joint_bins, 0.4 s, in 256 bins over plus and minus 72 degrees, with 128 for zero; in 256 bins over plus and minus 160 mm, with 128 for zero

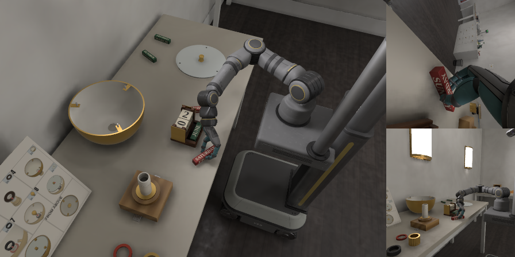R joints 32 85 83 110 -51 49 -99, 348 312 799, 25 44 -86, -87 50 0, 21, tips 13 23 105, 17 56 105, 3 56 105. Torso joints 468. Base. Camera 228 927 1759, 17 -59 -79, -94 -34 5

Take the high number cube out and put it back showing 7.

129 123 135 128 133 132 131 145 127 117 128 128 140 128 128 139 128 128 128 128 128
